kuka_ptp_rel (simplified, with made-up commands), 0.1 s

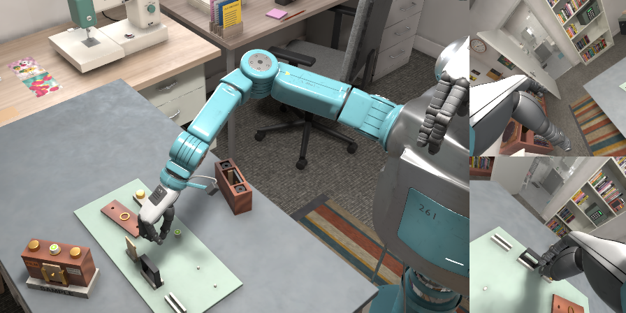R joints -40 111 41 89 83 -45 34, 585 -484 120, 2 0 -100, 98 -19 1, 0, tips 15 40 124, 24 52 126, 7 52 126. L joints 164 -18 -52 12 62 -114 29, 437 7 614, 11 0 -99, -99 0 -11, 96, tips 15 12 123, 21 -106 124, 4 -106 125. Torso joints 225. Base. Camera 1042 165 1048, -56 -50 -66, -67 75 -1

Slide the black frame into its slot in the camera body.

R: PTP_REL {A1 -2.63, A2 2.44, A3 0.78, A4 -3.49, A5 3.09, A6 1.62, A7 -2.71}
R: GRIP(30.5)
R: SET_thumb({thumb_x 0.0, thumb_y -2.6, thumb_z 0.0})
R: SET_index({index_x -0.2, index_y 3.3, index_z -0.2})
R: SET_middle({middle_x -0.4, middle_y 3.1, middle_z -0.2})
L: PTP_REL {A1 0.05, A2 -0.01, A3 0.01, A4 0.02, A5 0.01, A6 -0.04, A7 0.03}
